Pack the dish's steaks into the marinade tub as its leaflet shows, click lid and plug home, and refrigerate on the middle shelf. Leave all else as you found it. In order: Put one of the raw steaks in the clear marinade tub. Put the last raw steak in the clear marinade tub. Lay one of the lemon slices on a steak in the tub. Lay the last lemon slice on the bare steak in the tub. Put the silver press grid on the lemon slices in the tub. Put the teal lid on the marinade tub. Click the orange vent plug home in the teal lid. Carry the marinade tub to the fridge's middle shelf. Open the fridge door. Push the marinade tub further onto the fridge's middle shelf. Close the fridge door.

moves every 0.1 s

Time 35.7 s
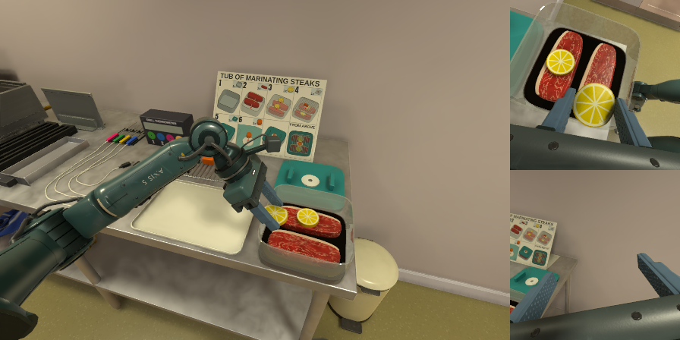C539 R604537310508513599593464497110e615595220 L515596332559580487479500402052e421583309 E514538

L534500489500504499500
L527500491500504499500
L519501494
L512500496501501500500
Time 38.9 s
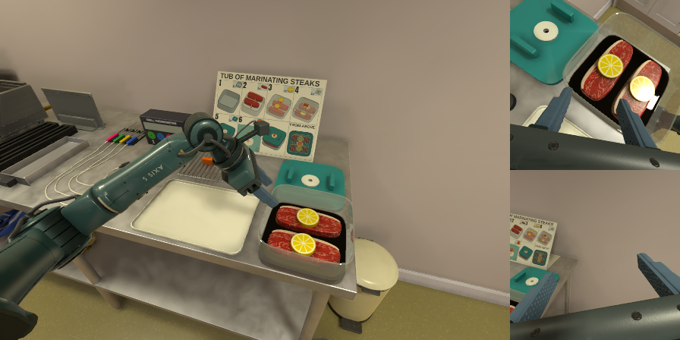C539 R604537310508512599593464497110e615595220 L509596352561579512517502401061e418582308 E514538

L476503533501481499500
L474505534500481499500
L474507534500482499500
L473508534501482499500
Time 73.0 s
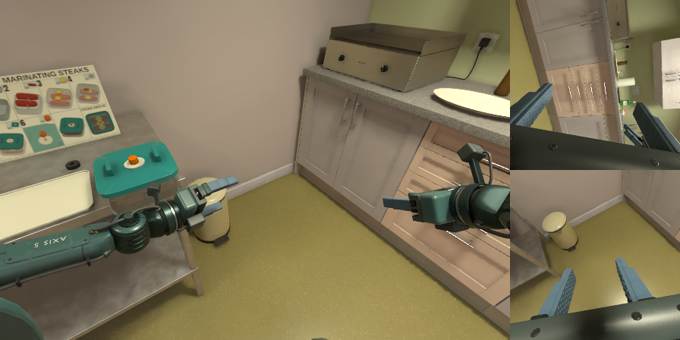C539 R578592342480564574596500526056e632549238 L483600355571516569539410481110e382575278 E514538

L470508509499472495500
L467508508500472493500
L466507507501473493500
L465508506502473492500
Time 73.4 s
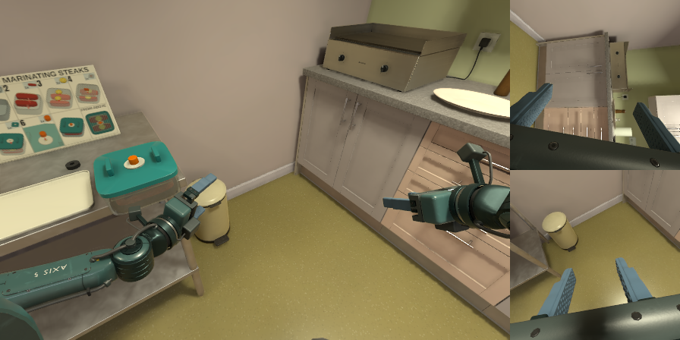C539 R578592342480564574596500526056e632549238 L469603358539512591534406497110e383582271 E514538

L464508505503473492500
L464508503503473492500
L464508502504473491500
L464509501504473491500e520525491
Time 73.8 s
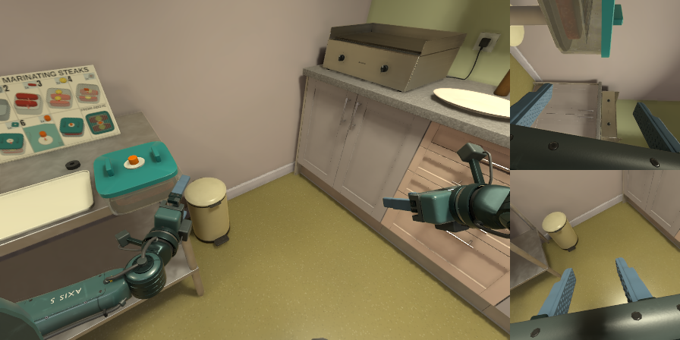C539 R578592342480564574596500526056e632549238 L453606360501505600521402504110e389593265 E514538

L465509501504474491500
L467508500505475491500
L469508498505476492500
L474507498504480494500
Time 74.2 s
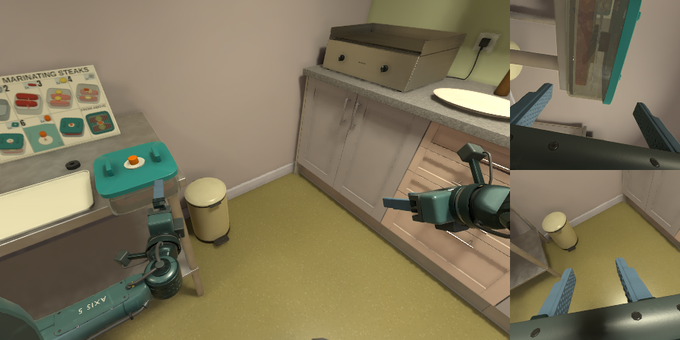C539 R578592342480564574596500526056e632549238 L439610359465500594506400503110e399603262 E514538

L479505499503484495500
L486503499502489496500
L491502499501493498500
hold
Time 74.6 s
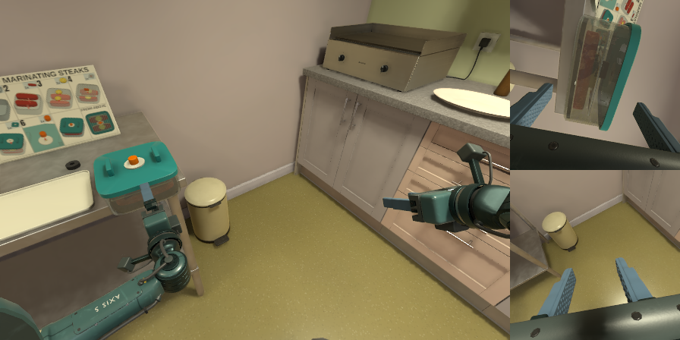C539 R578592342480564574596500526056e632549238 L432612359449500586500400500110e404607262 E514538

hold
L500500500
hold
L499500501
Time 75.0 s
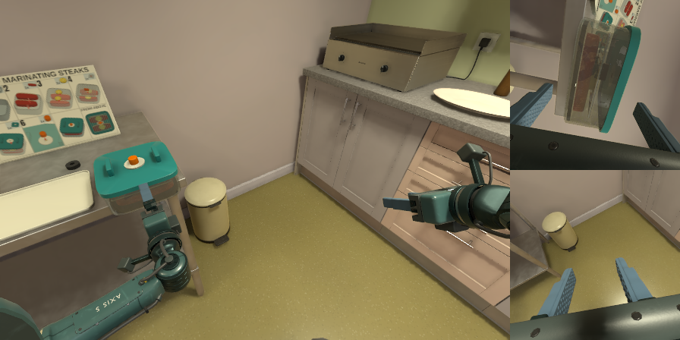C539 R578592342480564574596500526056e632549238 L431612359448500585500400500110e404607262 E514538

L497500506
L493500512
L488500520
L484500525
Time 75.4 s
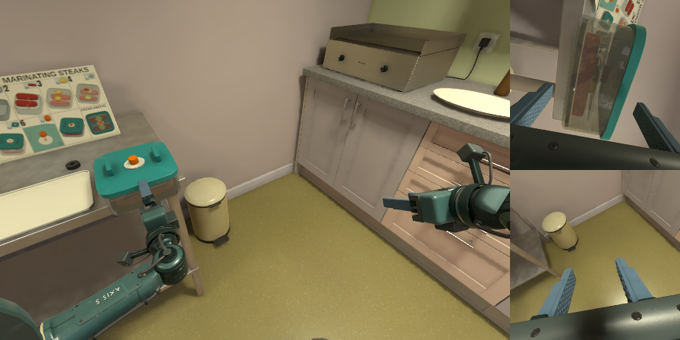C539 R578592342480564574596500526056e632549238 L428612364448500585500400500110e403606264 E514538

L483500527
L484500525
L487500521
L490500516500500500493
